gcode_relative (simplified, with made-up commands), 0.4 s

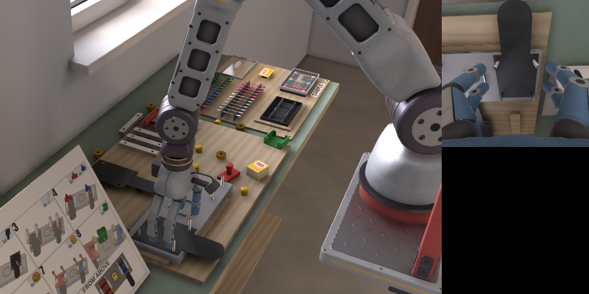R 664 162 74, 0 0 -100, 1 100 0, 95, tips 18 -54 147, 18 57 147, -18 56 147, -18 -57 147. Camera 245 1003 899, 30 -77 -56, -91 -40 6

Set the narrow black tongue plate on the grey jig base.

G91 G1 X62.8 Y-36.7 Z20.1 A0.0 B0.0 C0.0 S84.6
M100 (thumb) 0.0 -1.2 0.0
M100 (index) 0.0 -4.8 -0.1
M100 (middle) 0.0 -4.8 -0.1
M100 (ring) 0.0 4.9 -0.1
